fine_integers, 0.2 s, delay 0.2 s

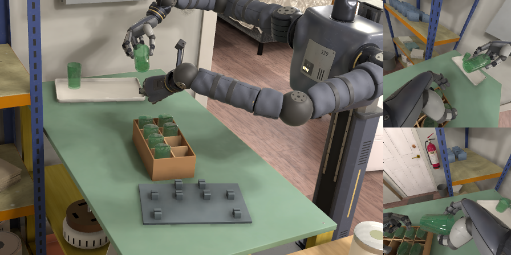R 559 -361 1053, 19 66 -72, 89 -42 -15, 45, tips 15 15 124, 24 76 125, 7 75 125, -10 42 56, -22 42 51. L 573 -185 997, -55 -57 -61, -79 58 18, 55, tips 14 -12 124, 24 -82 125, 6 -82 125, -10 -40 66, -21 -39 60. Base. Camera 1432 1296 1771, -49 -74 -46, -85 51 9
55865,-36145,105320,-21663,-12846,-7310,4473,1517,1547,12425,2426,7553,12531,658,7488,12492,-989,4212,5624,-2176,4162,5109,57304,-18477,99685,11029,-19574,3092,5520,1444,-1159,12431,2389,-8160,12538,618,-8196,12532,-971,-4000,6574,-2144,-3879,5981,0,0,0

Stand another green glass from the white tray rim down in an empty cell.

53579,-32136,106216,-20571,-10399,-8773,3027,1618,3593,12034,2283,6465,12339,631,6490,12208,-1000,4232,5611,-2141,4163,5096,57697,-20069,101837,11240,-16225,3764,5562,1453,-1161,12428,2387,-8180,12539,614,-8189,12532,-980,-4073,6496,-2122,-3873,5986,-1,0,3
